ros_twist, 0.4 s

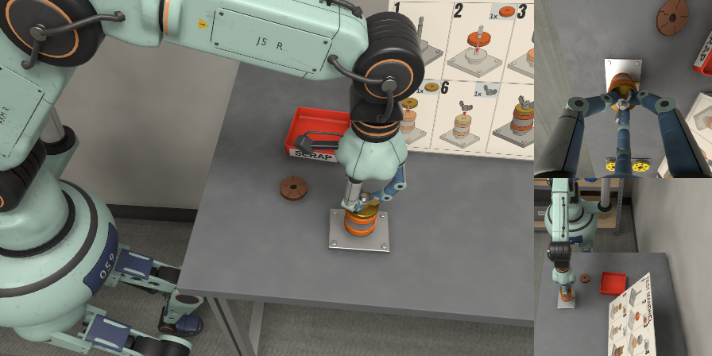R 560 19 100, 0 0 -100, 47 88 0, 15, tips 0 -15 146, 13 7 145, -13 9 145. Base. Camera 511 -375 624, -16 62 -77, 99 14 -9

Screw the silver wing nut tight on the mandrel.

twist: {linear: {x: 0.001, y: -0.002, z: 0.000}, angular: {x: 0.00, y: -0.02, z: -1.69}}
gripper: {position: 0.001}
thumb: {thumb_x: 0.000, thumb_y: 0.001, thumb_z: -0.002}
index: {index_x: -0.001, index_y: -0.002, index_z: -0.003}
middle: {middle_x: 0.000, middle_y: -0.003, middle_z: -0.003}
cmd_vel: {linear: {x: 0.000, y: 0.000}, angular: {z: 0.000}}
